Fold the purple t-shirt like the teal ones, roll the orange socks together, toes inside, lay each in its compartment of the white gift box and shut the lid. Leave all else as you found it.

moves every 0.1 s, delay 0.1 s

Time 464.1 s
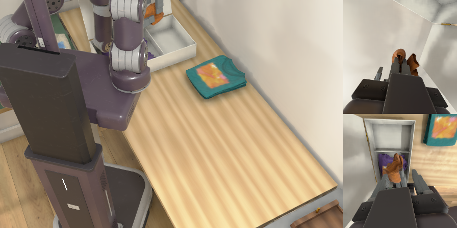C551 R480755593500600501564501423064e472662534 L480767593577500564437518576009e431699554

R500504499
R499504499500500500494
R499504499
R499503499500500499494
R499503499
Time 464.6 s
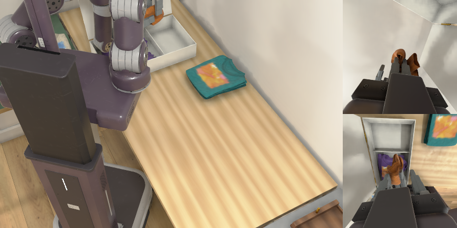C551 R480758592500600500564500423048e472663535 L480767593577500563438518576009e431699554

R499503499500500500494
R499504499
R499503499500500500494
R499502499
R499502498500500500495
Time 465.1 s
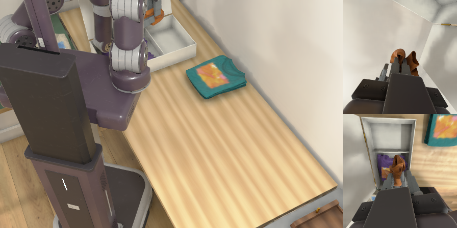C551 R480760593500600500564500423037e472664535 L480767593577500563438517576009e432699554

R499502499
R499502499499500500497
R498501499 L499498500
R498501499
R499501499500500499500
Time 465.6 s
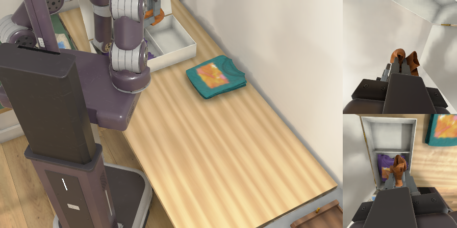C551 R479760593499600500563501423030e472664536 L480767593577500563438517576009e432699554

hold
hold
R499500498499500500497
hold
R498501499500500500495
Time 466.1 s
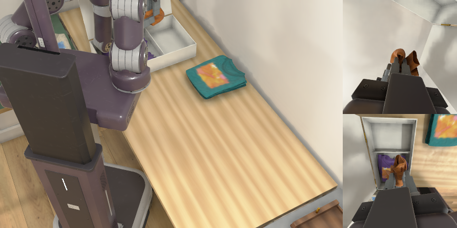C551 R479760593500600500563500423027e472664536 L480767593577500563438517576009e432699554

R498501500500500499490
R498500500
R498500499499500500497
R498501499
R498501499
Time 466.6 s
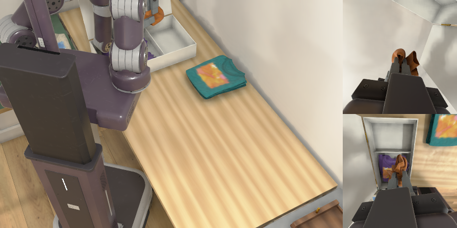C551 R479760594500600501563501422015e471665536 L480767593578500563438517576009e432699554

hold
hold
R499500498500499499492
R499500498500499499492
R499500498499500500495
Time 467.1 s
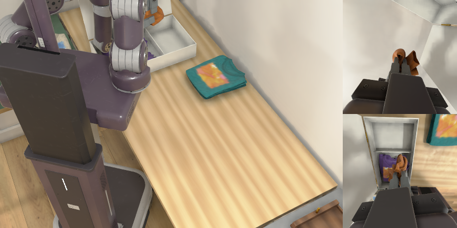C551 R478760595500600501563501423010e471665537 L480767593578500563438517576009e432699554

R499500498499500500495
hold
hold
hold
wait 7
L499498500500499500504
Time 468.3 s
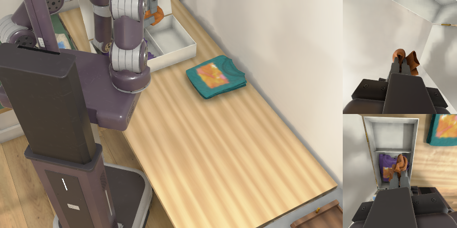C551 R478760595500600501563501423009e471665537 L480767593578500563438517576009e432699554

hold
L499499500500500500510
R499499498
L499501500
R499497500 L499501499
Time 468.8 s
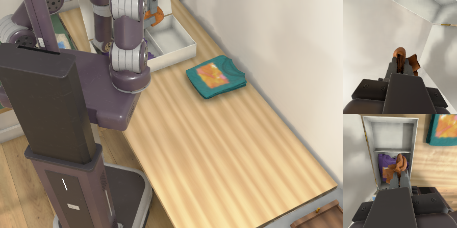C551 R478760594500600500563500423008e471665537 L480767593577501563438517576019e432699554

L499501498500500500504
hold
R499499499
L498500498
L496500497
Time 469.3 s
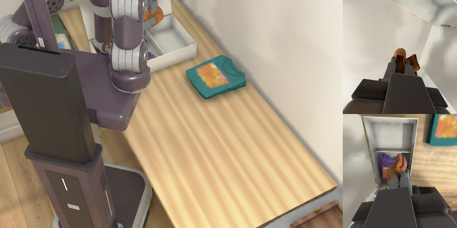C551 R478760594500600500564500423008e471665537 L479768592577501563438517576023e432699554

L495500495
L494499494
L493499494
L493499495
L493499495
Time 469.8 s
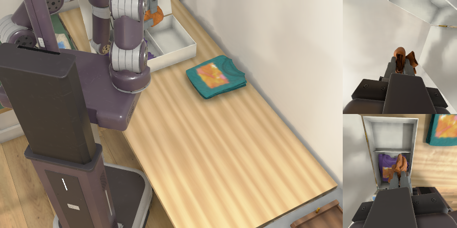C551 R478760594500600500564500423008e471665537 L477768590577501563438517576023e432699554

L494499495
L496500496
L498499498
hold
hold
L499499499
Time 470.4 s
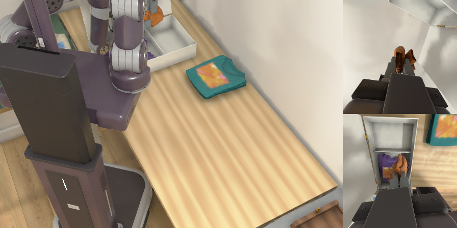C551 R478760594500600500564500423008e471665537 L475768589577501563438517576023e431700553

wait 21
R500499499 L497499498
R500499500 L496499497500500500503
R501499501 L494499495
R502499501 L491499493
R502499502 L489499491
R502499502 L489498491
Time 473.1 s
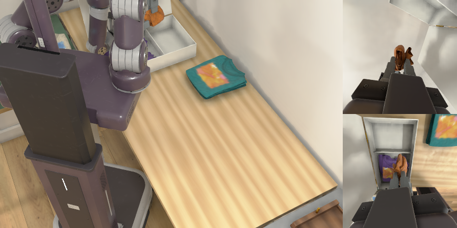C551 R479760595500600500564500423008e472665537 L473768587577501563438517576026e431700553

R503499502 L490499491
R504500503500498500500 L490499491501500499503
R504501504500496500500 L491498492
R504501504500495500500 L492498493
R504502505501494500500 L492497493
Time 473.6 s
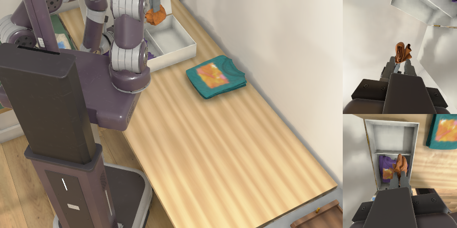C551 R481760597500600500566500425008e473666539 L468768583577500563438517576029e431701552

R504502506501493500500 L491496493
R504502506500491500500 L491495493
R505503506500490500500 L491496493500500500503
R505503507501490500500 L493496494
R505504506501490500500e502503503 L494496494e496497495
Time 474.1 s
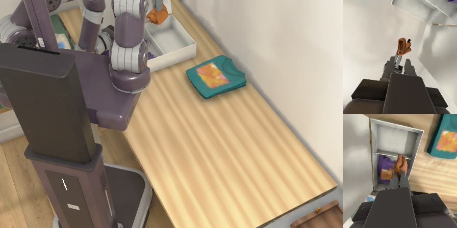C551 R484762601500600500577500436008e475670542 L463766579577500563438517576032e431700551

R505503506500490499500 L495497495e496498495
R505503506500490499500 L496498496e497498498
R505504506500490500500 Le499499500
R505505506500490500500
R505505506500489498500
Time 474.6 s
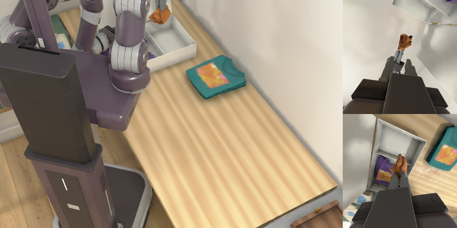C551 R487764604500600500586500449008e476673545 L461765578577500563438517576032e429699550

R505506506500488497500
R505506506499488497500
R505506506499488497500
R505507506499487496500
R505507506499486495500
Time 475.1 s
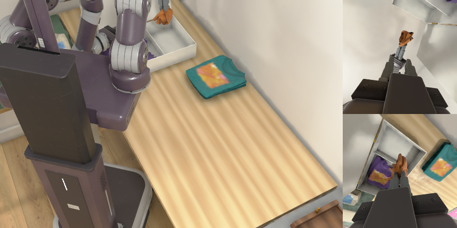C551 R490768608504600498595496468008e477677549 L461765578577500563438517576032e429699550

R505507506499486495500
R505507506500487495500
R505508505500487494500
R505509505500487494500
R504509505500488494500
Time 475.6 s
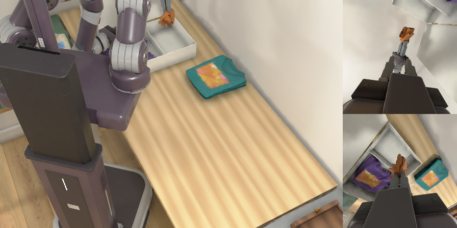C551 R493772611514599499599486492008e476682552 L461765578577500563438517576032e429699550

R504508505500488494500
R503507504501489495500
R503507503501490495500
R503508502501491494500
R503509502501491494500
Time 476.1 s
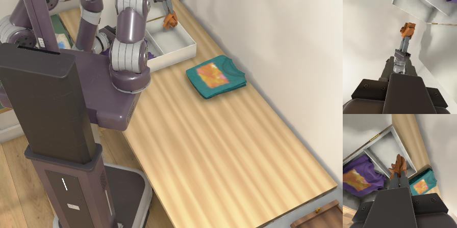C551 R496777614523597503597477513008e474685554 L461765578577500563438517576032e429699550

R502509502502491494500
R502510503502491494500
R502510502502491493500
R502511502502491493500
R502510502503492493500
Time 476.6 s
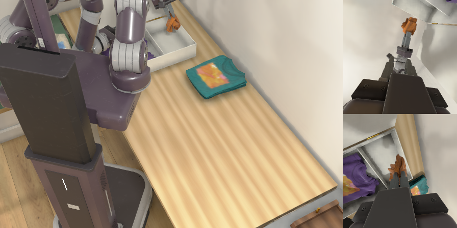C551 R498783616533594510590466527008e473688555 L461765578577500563438517576032e429699550

R502511501503492493500
R502510501502493493500
R501509501502493494500
R501507501502494495500
R501505500502496496500
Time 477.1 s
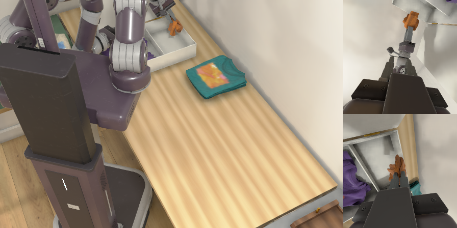C551 R499789617541589519581455537007e471691555 L461765578577500563438517576032e429699550

R500503500502497497500
R500502500501498498500
hold
hold
hold
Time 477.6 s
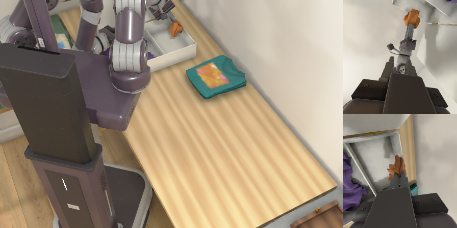C551 R499791618544587523577450539007e470693555 L461765578577500563438517576032e429699550

hold
hold
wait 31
Re500498503 Le499500501
Re501494506 Le499500502
hold
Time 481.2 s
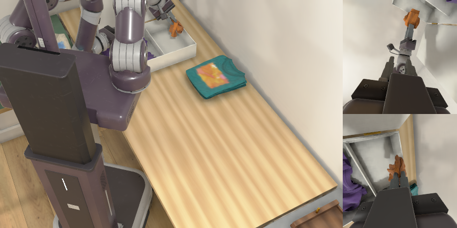C551 R499791618544587522577450539007e470692556 L462765578577500563438517576032e429699550

hold
hold
hold
R499500499501499499500
R499501499501499498500
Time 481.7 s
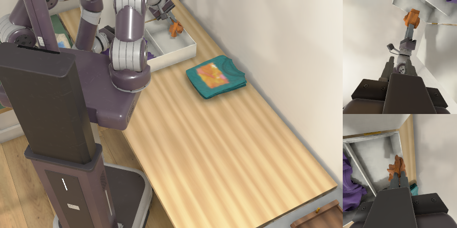C551 R499791618544587523577450539007e470692556 L461765578577500563438517576032e429699550

R499502499501500497500
R499503499502500497500
R499504499503500496500
R498505499503500494500
R498506498502500493500
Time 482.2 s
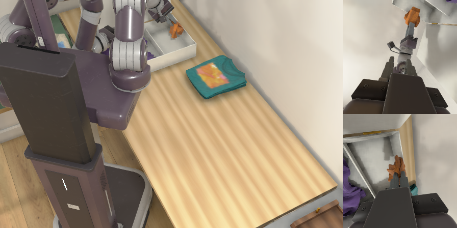C551 R499794617549583526574444537007e468695556 L461765578577500563438517576032e429699550

R499507499503499494500
R499507499503499494500
R498507499503500494500
R498508498503500494500
R498508499503500494500
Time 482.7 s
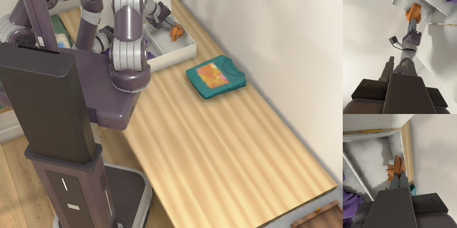C551 R499797617557577529568436535007e465700556 L461765578577500563438517576032e429699550

R499508499503500495500
R499507499503499496500
R499506499502499497500
R499506498501500497500
R499507499501500497500
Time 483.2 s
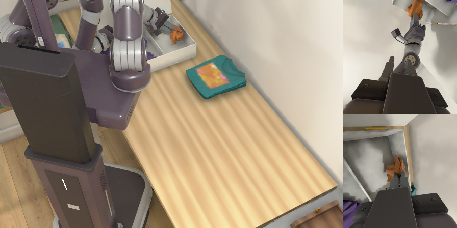C551 R498802617563570533562429532007e463707556 L461765578577500563438517576032e429699550

R499508499501500498500
R499507499501500498500
R499507499501500498500
R499506499
R499505499501500499500
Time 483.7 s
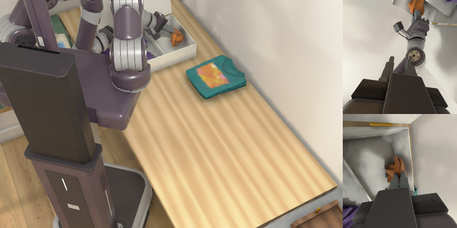C551 R498806617566568533560426531007e462712556 L461765578577500563438517576032e429699550

R499504499
R498503498
R497502498
R497502498500499501500
R497502497
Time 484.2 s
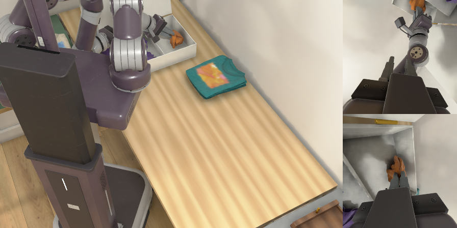C551 R498809617566567534560426530007e461714557 L461765578577500563438517576032e429699550

R496501497499500501500
R495501497
R495500497499500501500
R495500497499500502500
R495500497499500503500
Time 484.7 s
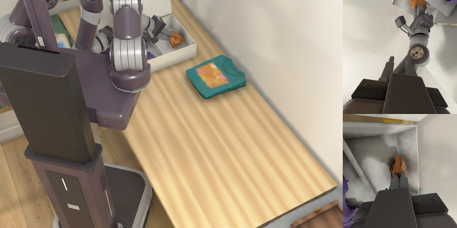C551 R495810616564569533561428532007e460714556 L461765577577500563437517576032e429699550

R495499497499500503500
R495499497498500503500 L500499500
R495499497
R496500497499500502500
R497499498499500502500
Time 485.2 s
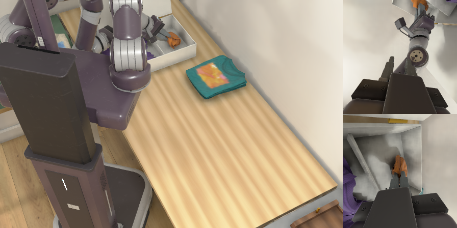C551 R493810614561573531565431533007e460712556 L461765578577500563438517576032e429699550

R498499498
hold
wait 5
R500499500
hold
R500499499
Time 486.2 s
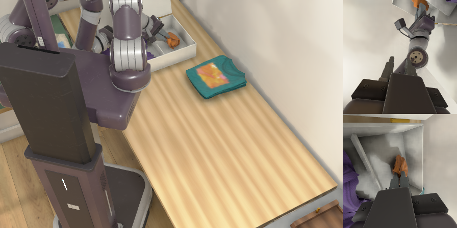C551 R492811614560574531566433534007e460711556 L461765578577500563438517576032e429699550

hold
hold
R499499499500500501500
R498499499499500502500
R497500498498500503500
R496501497498500505500
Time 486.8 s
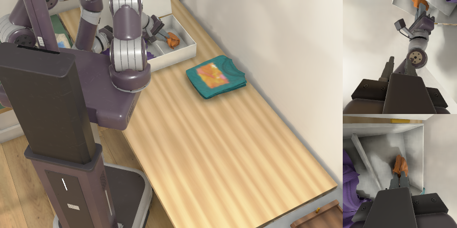C551 R492811614558576530568435535007e461710557 L461765578577500563438517576032e429699550

R496502497497500506500
R496502497497500506500
R496502497497500506500
R496502497497500506500
R497502498497500506500
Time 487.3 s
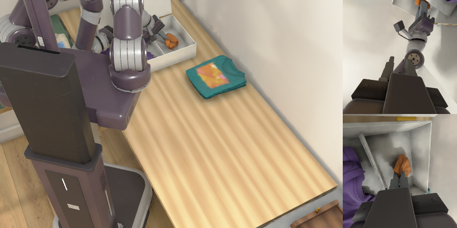C551 R490812613550583526574444538007e462708557 L461765578577500563438517576032e429699550

R497503497497500506500
R497503498497500506500
R497504498497500506500
R498504498497500506500
R498503499497500505500
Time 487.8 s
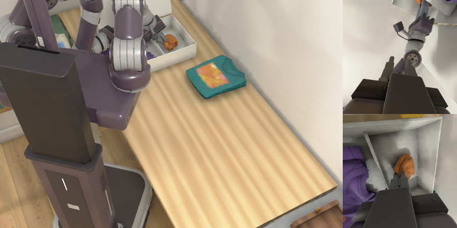C551 R489814612541589521579454540007e465707559 L461765578577500563438517576032e429699550

R498502498498500504500
R498501498499500503500
hold
hold
hold
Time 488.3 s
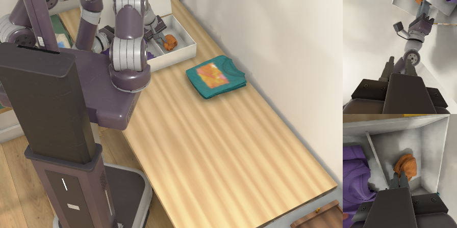C551 R488815612536591519581459542007e466707560 L461765578577500563438517576032e429699550

R500499499
R500499499499500501505
hold
R500499500499500501507
R500499500499500502500
R501498500499500502505
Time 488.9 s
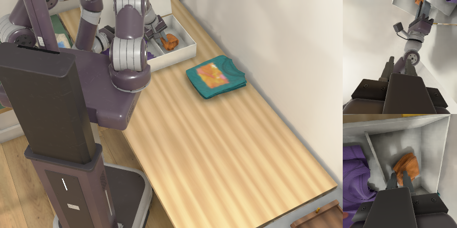C551 R489816612535592517582461542019e467707561 L461765578577500563438517576032e429699550

R501497500499500502500
R501497499499500503505
R501497500499500503500
R501497500499500503505
R500497500499499503500
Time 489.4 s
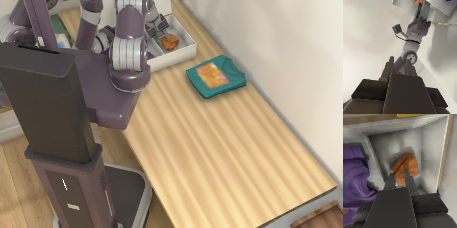C551 R489815612531594516584466543034e469705561 L461765578577500563438517576032e429699550

R500496499498499503505
R500496499498500503500
R501495500499500503503
R501494500499500503500
R500493500499500503500
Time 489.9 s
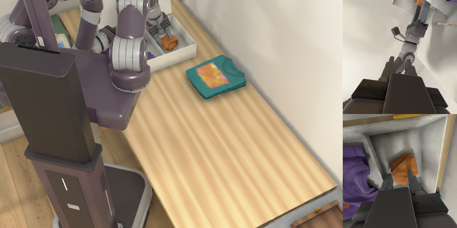C551 R490813613525596513585472544042e471703562 L461765578577500563438517576032e429699550

R499493499498500503500
R500492499498500503504
R500491499498501504500
R500490500498500504500
R500490499498500504500
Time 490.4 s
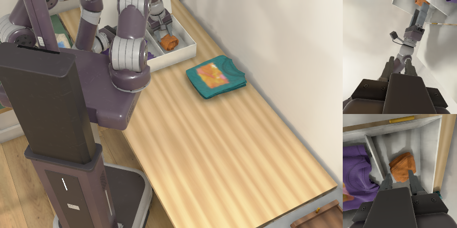C551 R490809613519598510587478545046e474701562 L461765578577500563438517576032e429699550

R500490499498500504500
R500489500498500503500
R500489499498500503503
R500487499498500504500
R500486498498500504500
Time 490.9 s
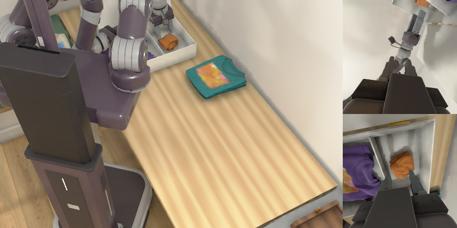C551 R490804613513599506588486546049e476697561 L461765578577500563438517576032e429699550

R500485498498500504500
R500485498498500504500
R500484498498500505500
R501484498498500505500
R501486498498500504500
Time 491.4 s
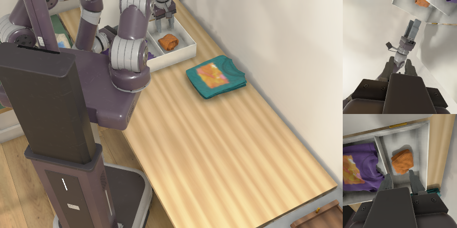C551 R491796612504600503589495546049e478693560 L461765578577500563438517576032e429699550

R500488498498500503500
R500490498498500502500
R500493499
hold
hold
